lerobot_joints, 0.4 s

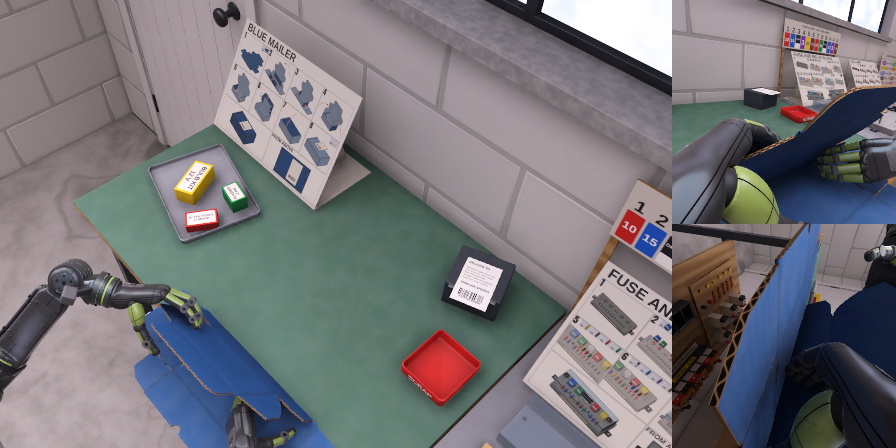R joints 8 38 -35 118 33 -31 -63, 470 -107 862, 85 1 -52, 2 100 5, 83, tips 11 0 124, 18 99 125, 4 98 125, -12 99 122, -26 97 106. L joints 2 15 6 121 70 -71 4, 412 104 958, 0 -78 -62, -90 26 -34, 78, tips 15 -1 124, 21 -92 125, 4 -94 125, -12 -94 122, -27 -92 108. Torso joints 434. Base. Camera 235 -542 2012, 43 47 -77, 74 -67 0
{"right_j1.pos": 8.0, "right_j2.pos": 38.4, "right_j3.pos": -34.7, "right_j4.pos": 117.6, "right_j5.pos": 32.5, "right_j6.pos": -31.3, "right_j7.pos": -63.3, "right_grip.pos": 87, "right_thumb_x.pos": 10.6, "right_thumb_y.pos": 0.1, "right_thumb_z.pos": 124.5, "right_index_x.pos": 17.7, "right_index_y.pos": 99.2, "right_index_z.pos": 124.9, "right_middle_x.pos": 3.9, "right_middle_y.pos": 97.6, "right_middle_z.pos": 125.3, "right_ring_x.pos": -12.5, "right_ring_y.pos": 98.9, "right_ring_z.pos": 121.7, "right_little_x.pos": -26.4, "right_little_y.pos": 96.7, "right_little_z.pos": 106.1, "left_j1.pos": 1.9, "left_j2.pos": 14.7, "left_j3.pos": 5.7, "left_j4.pos": 121.2, "left_j5.pos": 70.1, "left_j6.pos": -70.5, "left_j7.pos": 3.9, "left_grip.pos": 81, "left_thumb_x.pos": 15.0, "left_thumb_y.pos": -0.5, "left_thumb_z.pos": 124.4, "left_index_x.pos": 21.5, "left_index_y.pos": -92.4, "left_index_z.pos": 125.2, "left_middle_x.pos": 4.0, "left_middle_y.pos": -94.1, "left_middle_z.pos": 125.1, "left_ring_x.pos": -12.5, "left_ring_y.pos": -94.0, "left_ring_z.pos": 121.6, "left_little_x.pos": -27.0, "left_little_y.pos": -91.6, "left_little_z.pos": 108.3, "t1.pos": 434.3, "forward.pos": 0.0, "left.pos": 0.0, "turn_left.pos": 0.0}

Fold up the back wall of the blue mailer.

{"right_j1.pos": 15.3, "right_j2.pos": 38.4, "right_j3.pos": -36.1, "right_j4.pos": 116.4, "right_j5.pos": 40.7, "right_j6.pos": -44.2, "right_j7.pos": -58.6, "right_grip.pos": 90, "right_thumb_x.pos": 14.6, "right_thumb_y.pos": -3.8, "right_thumb_z.pos": 124.3, "right_index_x.pos": 20.8, "right_index_y.pos": 97.5, "right_index_z.pos": 126.1, "right_middle_x.pos": 3.9, "right_middle_y.pos": 97.6, "right_middle_z.pos": 125.3, "right_ring_x.pos": -12.4, "right_ring_y.pos": 99.1, "right_ring_z.pos": 121.6, "right_little_x.pos": -27.7, "right_little_y.pos": 98.8, "right_little_z.pos": 104.7, "left_j1.pos": 24.0, "left_j2.pos": 18.2, "left_j3.pos": -0.9, "left_j4.pos": 103.0, "left_j5.pos": 72.7, "left_j6.pos": -83.9, "left_j7.pos": 22.5, "left_grip.pos": 80, "left_thumb_x.pos": 15.1, "left_thumb_y.pos": -0.7, "left_thumb_z.pos": 124.4, "left_index_x.pos": 20.7, "left_index_y.pos": -90.9, "left_index_z.pos": 125.9, "left_middle_x.pos": 4.0, "left_middle_y.pos": -93.4, "left_middle_z.pos": 125.1, "left_ring_x.pos": -12.4, "left_ring_y.pos": -93.4, "left_ring_z.pos": 121.6, "left_little_x.pos": -27.7, "left_little_y.pos": -95.1, "left_little_z.pos": 106.7, "t1.pos": 434.1, "forward.pos": 0.0, "left.pos": 0.0, "turn_left.pos": 0.0}
